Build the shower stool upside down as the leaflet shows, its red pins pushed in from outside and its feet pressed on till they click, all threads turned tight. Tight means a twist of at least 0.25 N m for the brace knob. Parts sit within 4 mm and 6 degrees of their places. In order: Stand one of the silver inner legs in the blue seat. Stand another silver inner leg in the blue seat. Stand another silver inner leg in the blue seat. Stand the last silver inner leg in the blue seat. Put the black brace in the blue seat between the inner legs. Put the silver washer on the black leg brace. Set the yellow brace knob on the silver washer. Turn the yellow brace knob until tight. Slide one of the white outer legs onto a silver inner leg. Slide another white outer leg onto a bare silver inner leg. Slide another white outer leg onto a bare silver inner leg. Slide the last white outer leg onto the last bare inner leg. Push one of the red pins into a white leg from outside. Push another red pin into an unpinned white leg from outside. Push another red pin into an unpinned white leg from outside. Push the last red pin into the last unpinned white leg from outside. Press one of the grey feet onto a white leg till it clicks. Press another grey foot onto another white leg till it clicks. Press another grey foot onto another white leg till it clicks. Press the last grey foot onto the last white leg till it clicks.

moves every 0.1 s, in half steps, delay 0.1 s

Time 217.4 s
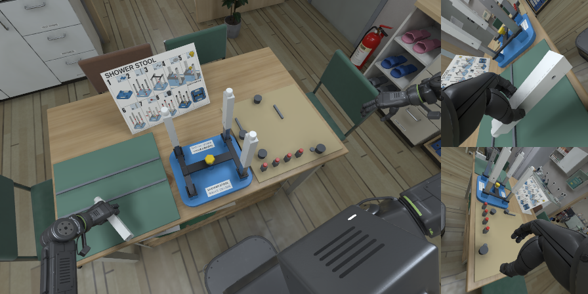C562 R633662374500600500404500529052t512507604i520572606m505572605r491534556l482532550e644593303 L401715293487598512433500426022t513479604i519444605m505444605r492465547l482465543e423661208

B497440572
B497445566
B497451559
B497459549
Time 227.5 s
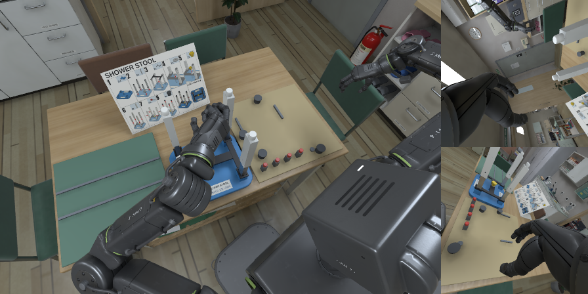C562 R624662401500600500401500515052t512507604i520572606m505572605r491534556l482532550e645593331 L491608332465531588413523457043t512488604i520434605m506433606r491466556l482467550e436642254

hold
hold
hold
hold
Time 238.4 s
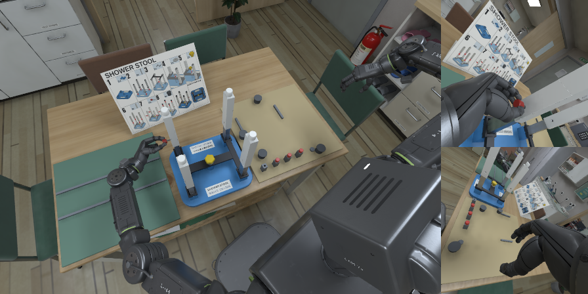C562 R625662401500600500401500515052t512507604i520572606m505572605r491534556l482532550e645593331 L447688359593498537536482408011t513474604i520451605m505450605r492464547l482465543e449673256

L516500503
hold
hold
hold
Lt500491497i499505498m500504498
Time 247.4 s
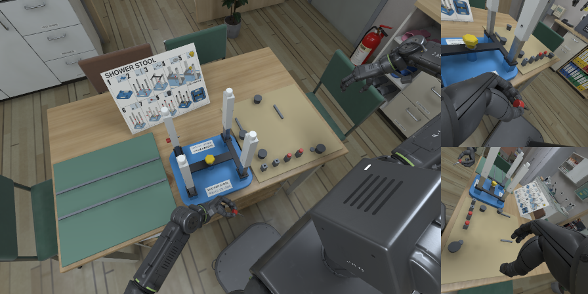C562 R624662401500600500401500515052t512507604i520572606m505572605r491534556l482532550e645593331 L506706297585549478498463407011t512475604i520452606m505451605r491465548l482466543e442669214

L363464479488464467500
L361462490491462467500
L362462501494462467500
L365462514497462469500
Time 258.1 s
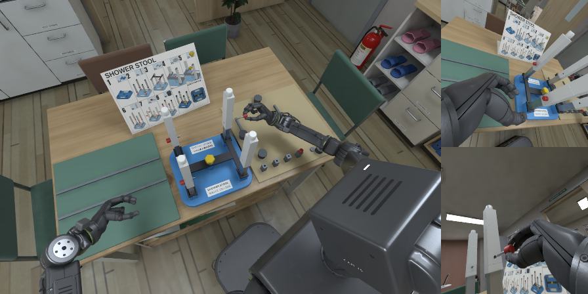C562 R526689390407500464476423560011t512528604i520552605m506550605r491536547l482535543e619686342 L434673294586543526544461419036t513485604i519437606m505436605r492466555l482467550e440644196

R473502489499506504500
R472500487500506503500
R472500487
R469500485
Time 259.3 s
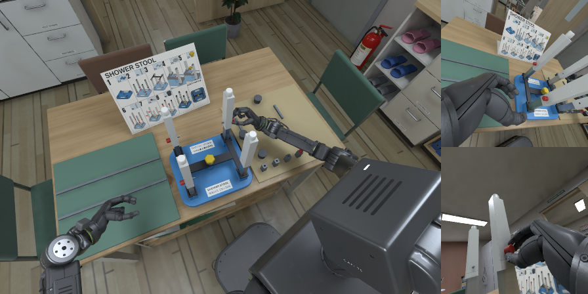C562 R513689385406498467480423561011t512528604i520552605m505549605r491536547l482535543e612691340 L434673294586544526544461419036t513485604i519437606m505436605r492466555l482467550e440644196

hold
Rt501509497i499494498m500497499
R501498498t500503499i500498499m500499499
Rt500499500i500501500m500501500
Rt500499500i500501500m500502500
R503498500t500498500i500502500m500502500
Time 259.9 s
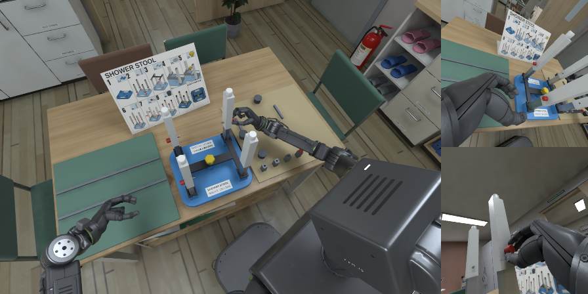C562 R513689385406498467480423561013t512526604i520553605m505550605r491536547l482535543e612691340 L434673294586544526544461419036t513485604i519437606m505436605r492466555l482467550e440644196

Rt500498500i500502500m500503500
Rt500494500i500506500m500507500r500499501l500499501
R507500501499500502500t500490500i500510500m500511500r500500503
R525500507i500507500m500510500r500499503l500498504
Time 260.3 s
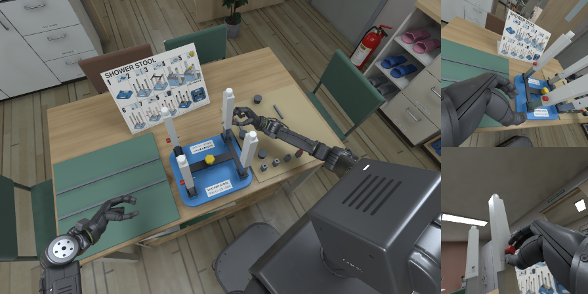C562 R513689385406498467480423561022t512522604i520557605m505556605r491535548l482535543e612691340 L434673294586543526544461419036t513485604i519437606m505436605r492466555l482467550e440644196

R545500514501500498500t500499500i499500500m500502500r501498504
R563496520504500488500t500501500i500498500m500499500r500499505
R568494521508500478500r500499504l501500504
R563490520512498466500r500500503
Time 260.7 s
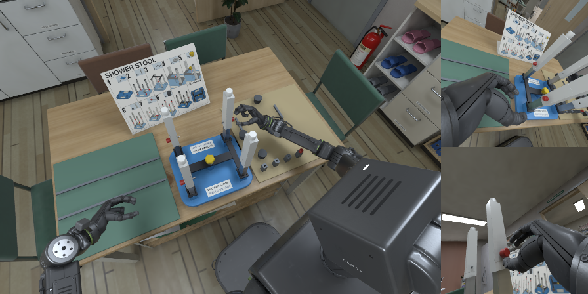C562 R520689388405502467478423560030t512518604i520560605m505560605r492534553l481533547e619687341 L434673294586543526544461419036t513485604i519437606m505436605r492466555l482467550e440644196

R555492519514498460500l501500502
R550496518515496456500r500500501l500500501
R556502517515496453500
R564508516512494453500
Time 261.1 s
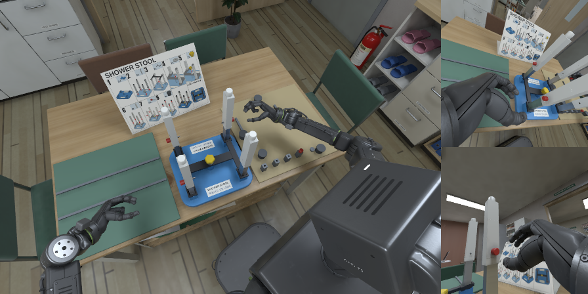C562 R530689391409527467459426554030t512518604i520560605m505560605r492534555l482533550e631674346 L434673294586543526544461419036t513485604i519437606m505436605r492466555l482467550e440644196

R572512512512496453500
R581516509511496452500
R584518504511496452500
R589522498511496452500
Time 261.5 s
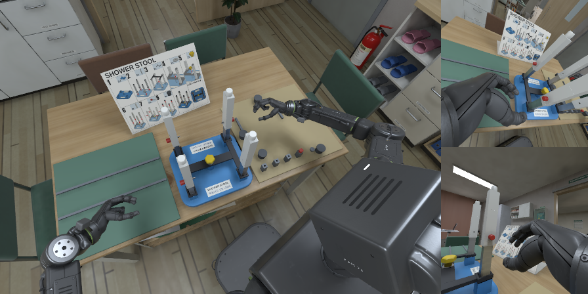C562 R543692394421553468438437548030t512518604i520560605m505560605r492534555l482533550e640657348 L434673294586543526544461419036t513485604i519437606m505436605r492466555l482467550e440644196

R592524492511498452500
R595526482511500452500
R594526473513502452500
R591524464513502452500
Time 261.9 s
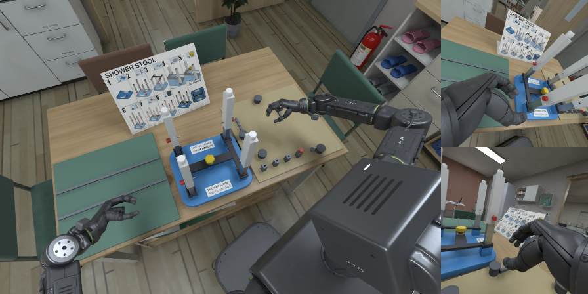C562 R559698393440575472423455544030t512518604i520560605m505560605r492534555l482533550e646636348 L434673294586543526544461419036t513485604i519437606m505436605r492466555l482467550e440644196

R589524457515504453500
R587522447515506453500
R584522437517508454500
R576520428517508454500
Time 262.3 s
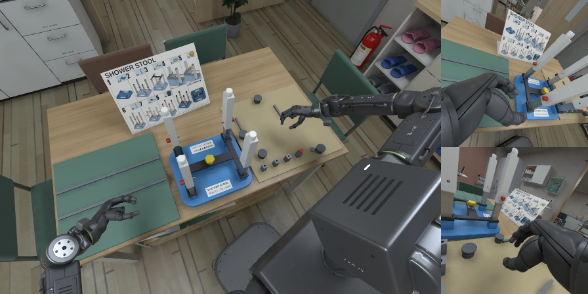C562 R575703386463591482414473544030t512518604i520560605m505560605r492534555l482533550e646615345 L434673294586543526544461419036t513485604i519437606m505436605r492466555l482467550e440644196

R567522421518508455500
R553524422518508458500
R541528428517508463500
R527530445512506469500
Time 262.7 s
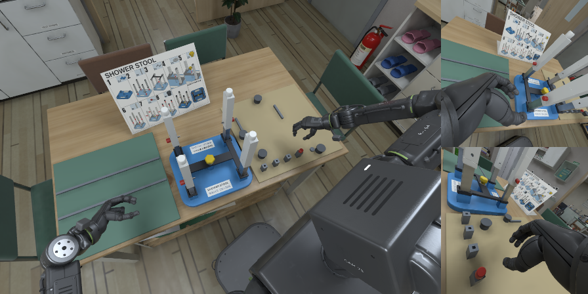C562 R587707374486599494412491547030t512518604i520560605m505560605r492534555l482533550e650608337 L434673294586543526544461419036t513485604i519437606m505436605r492466555l482467550e440644196

R515528463508502478500
R505520481504500485500
R502510491
R501504496
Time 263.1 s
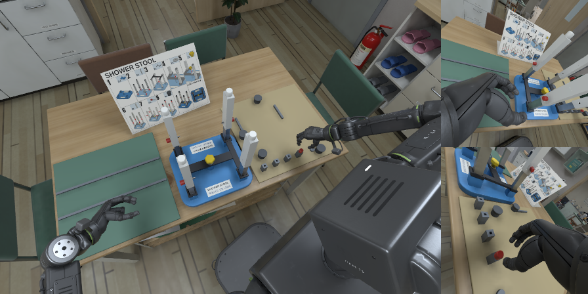C562 R590711368499600499412500548030t512518604i520560605m505560605r492534555l482533550e652610335 L434673294586544526544461419036t513485604i519437606m505436605r492466555l482467550e440645196

hold
hold
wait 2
R500518497502502501500
R501536496
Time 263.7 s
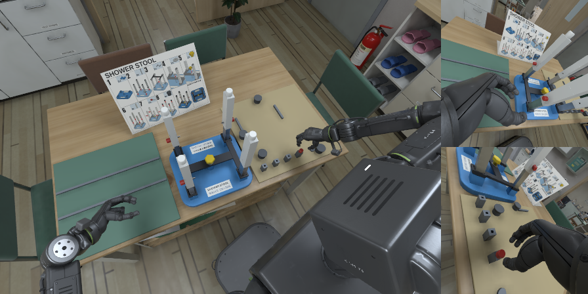C562 R590712368500600499412500548030t512518604i520560605m505560605r492534555l482533550e652610335 L434673294586544526544461419036t513485604i519437606m505436605r492466555l482467550e440644196

R501546496
R501542496t500503500i500498500m501498500
R501530498t500505500i500496500m501496500
R501516498t500505500i500496500m500496500
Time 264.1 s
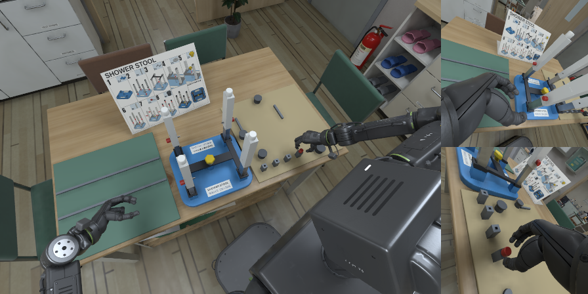C562 R590719367499600500413500549028t512519604i520559605m505559605r492534555l482533550e654619336 L434673294586544526544461419036t513485604i519437606m505436605r492466555l482467550e440644196

R501506498t500505500i500496500m500496500
Rt500504500i500496500m500496500
Rt500504500i500496500m500496500
Rt500504500i500496500m500496500
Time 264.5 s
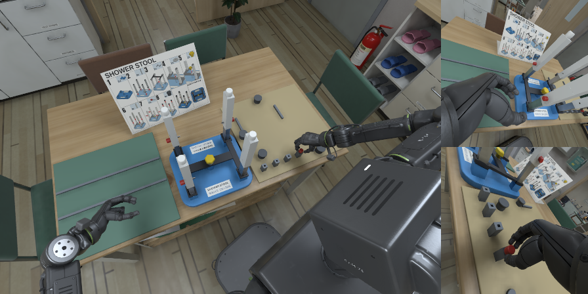C562 R590720367500600500413500549017t513525604i520554605m506554605r492534555l482533550e654620336 L434673294586544526544461419036t513485604i519437606m505436605r492466555l482467550e440644196

Rt500504500i500495500m500496500
Rt500499500i499500500m500495500
Rt500504498i499499499m500499499
R501494498t501510497i499497499m500498499r500500498l500500499
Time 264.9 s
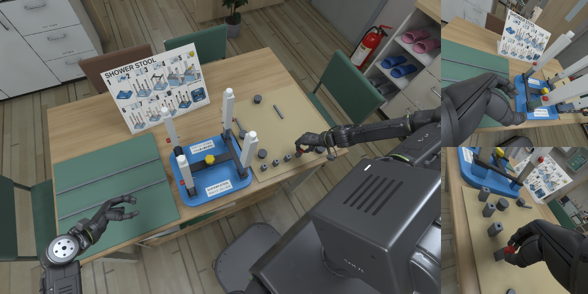C562 R590720367500600500413500549014t512525605i520552605m506551605r492534555l482533550e654620336 L434673294586544526544461419036t513485604i519437606m505436605r492466555l482467550e440644196

R501468498t501512497i500496499l501500498
R501440498t501510498m499497499r500500497
R504430498495498509500t501508498i499494498m499496498l501501498
R505438497492496519500r500500498l501500498
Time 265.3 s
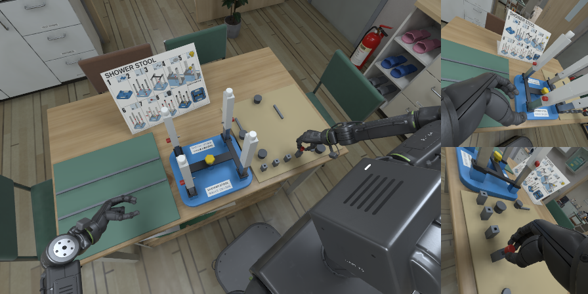C562 R590713367499600499413499549011t513528604i520553605m505552605r492534553l482533548e653612334 L434673294586544526544461419036t513485604i519437606m505436605r492466555l482467550e440644196

R507458495485492531500t501509497m500495498r500500498l500500498
R507476495483488537500t501511496i499493498r500500498l500500498
R499488494480488543500t501512496m500495498r500500498l500500498
R488492496480490543500r500500498
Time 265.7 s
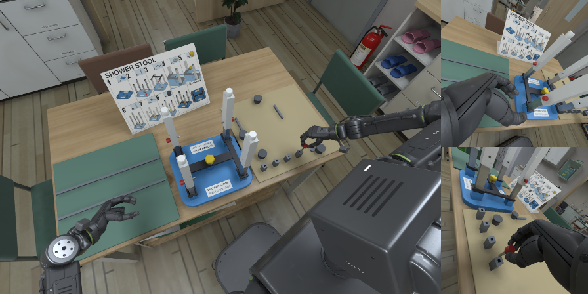C562 R590707366482598491412488545011t513528604i520552605m505551605r492534551l482533546e652608333 L434673294586543526544461419036t513485604i519437606m505436605r492466555l482467550e440644196

R473490496479492545500i498492498r500501498l500501498
R461488497477494544500
R450486495477498544500
R444484496477502544500
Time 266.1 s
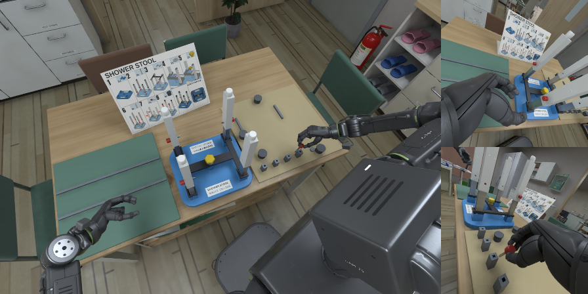C562 R583705365455586476416469544011t512528604i520552606m505551605r492535548l482534544e652615337 L434673294586544526544461419036t513485604i519437606m505436605r492466555l482467550e440644196

R437482495476504542500r500501499l500501499
R433480494476506542500
R427480492476508542500
R424478489474508541500
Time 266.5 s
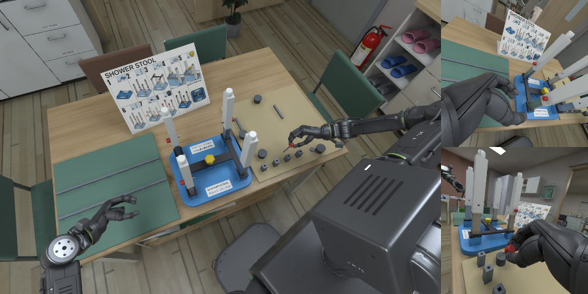C562 R573702364437571467425457551011t512528604i520552606m505551605r492535548l482535543e652622340 L434673294586544526544461419036t513485604i519437606m505436605r492466555l482467550e440644196

R423478484473510540500
R423474481473510540500
R423472474473512540500
R427472469474512538500
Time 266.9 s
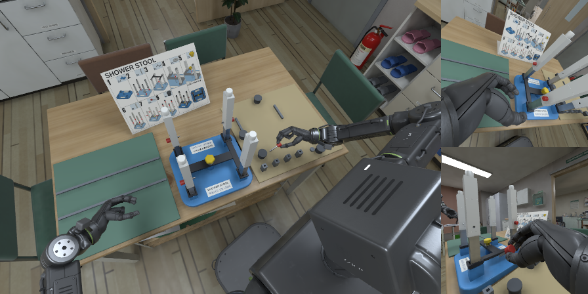C562 R557696361419545461442449563011t512528604i520552606m505551605r492535547l482535543e649634345 L434673294586544526544461419036t513485604i519437606m505436605r492466555l482467550e440644196

R434470457474512538500
R442472448474512538500
R454474445474510538500
R468482448477508538500
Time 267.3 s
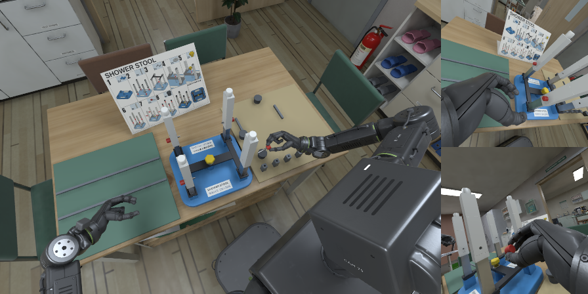C562 R546690353409519462458449575011t512528604i520552606m505551605r492535547l482535543e645643348 L434673294586544526544461419036t513485604i519437606m505436605r492466555l482467550e440644196

R480490461482504532500
R487496474488502524500
hold
R497498495497500507500
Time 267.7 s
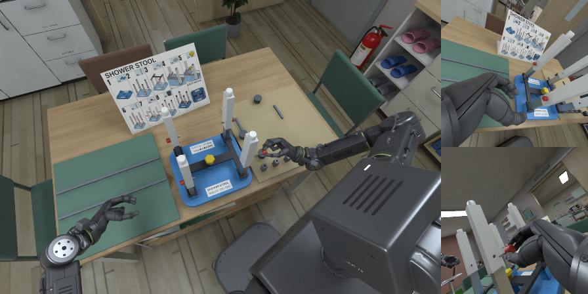C562 R542689348407501463468450580011t512528604i520552606m505551605r492535547l482535543e642651349 L434673294586544526544461419036t513485604i519437606m505436605r492466555l482467550e440644196

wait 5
R503500500
hold
hold
hold
R495500496497500503500
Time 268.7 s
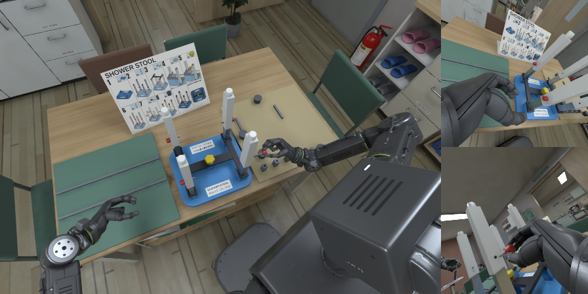C562 R542689348407500463468450581011t512528604i520552606m505551605r492535547l482535543e642651349 L434673294586544526544461419036t513485604i519437606m505436605r492466555l482467550e440644196

R488502493497502507500
R480502489497502510500
R474502487497502510500
R473502486
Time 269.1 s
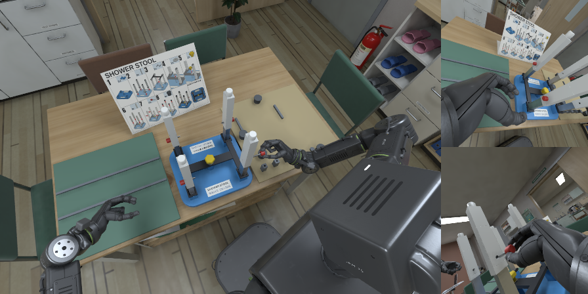C562 R539689347407495464471450582011t512528604i520552606m505551605r492535547l482535543e640655349 L434673294586544526544461419036t513485604i519437606m505436605r492466555l482467550e440644196

R469500485497500503500
R464500484t501511497i499491497r500501499
R460498483
R466500485
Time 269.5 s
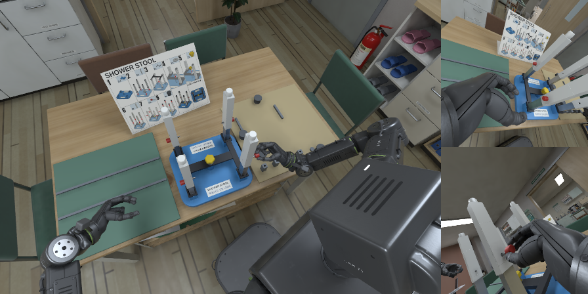C562 R533689344407493464472451582011t512528604i520552605m505551605r492536547l482535543e637660350 L434673294586544526544461419036t513485604i519437606m505436605r492466555l482467550e440644196

R474498487
R485500493
R492498494
hold
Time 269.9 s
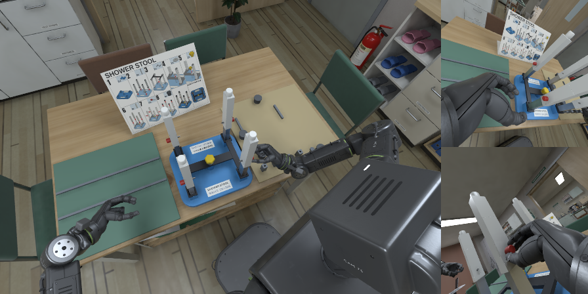C562 R529689343407493464472451582011t512528604i520551605m505550605r492536547l482535543e635663350 L434673294586544526544461419036t513485604i519437606m505436605r492466555l482467550e440644196

hold
hold
R500500500t502509498i499494498m500497499
R502500501t500503499i499498499m500499499
Rt500499500i500501500m500501500
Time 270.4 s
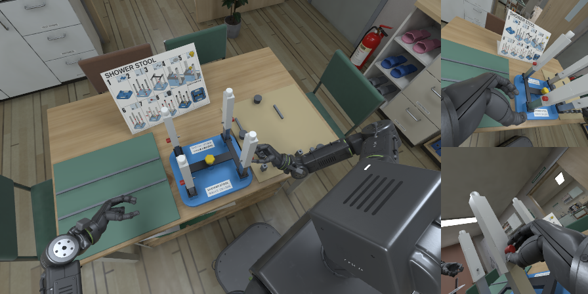C562 R529689343407493464472451582011t512528605i521551605m505551605r492536547l482535543e635663350 L434673294586544526544461419036t513485604i519437606m505436605r492466555l482467550e440644196

R503498500t500499500i500501500m500501500
R503498500t500498500i500502500m500502500
Rt500498500i500502500m500503500
R503498500t500494500i500505500m500506500r500499501l500499501
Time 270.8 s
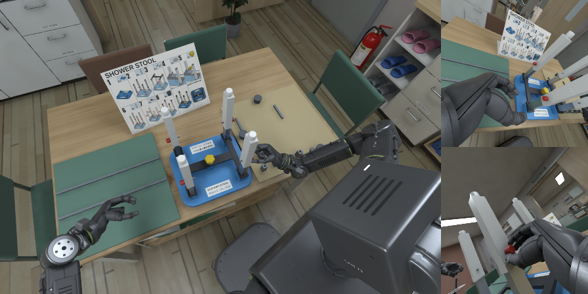C562 R529689343407493464472451582016t511525605i520554605m505553605r492536547l482535543e635663350 L434673294586543526544461419036t513485604i519437606m505436605r492466555l482467550e440644196

R507498501t501490500i500510500m500511501
R525500507m500509501r500498505l500498504
R544504515501498498500r500499504
R556508520508496491500l500500504
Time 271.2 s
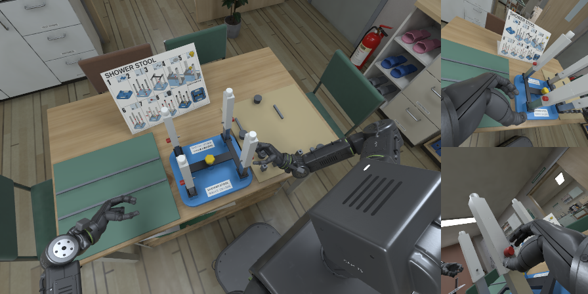C562 R532689344407493464472451582034t512516605i521563605m505563606r492534550l482533545e636662350 L434673294586543526544461419036t513485604i519437606m505436605r492466555l482467550e440644196

R555510519514492480500r500500502l501500503
R536516513520490472500t500494500i499506500m500506500l501500503
R512520507523488465500t500492500i499508500m500508500r500500502
R492526504526488462500
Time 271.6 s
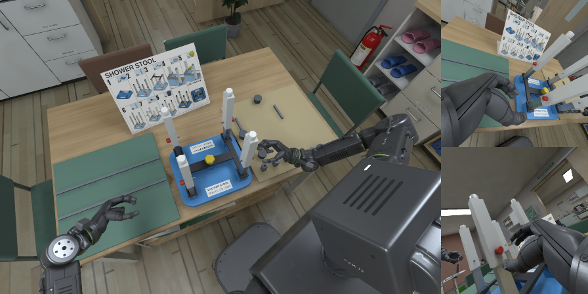C562 R540692347409510459460448575045t512511605i520569605m505568606r492534553l482533549e641652349 L434673294586544526544461419036t513485604i519437606m505436605r492466555l482467550e440644196

R485526503526490459500i500503500r500500502
R482528506527492460500
R481526508529492461500
R481526510529492461500r500500501
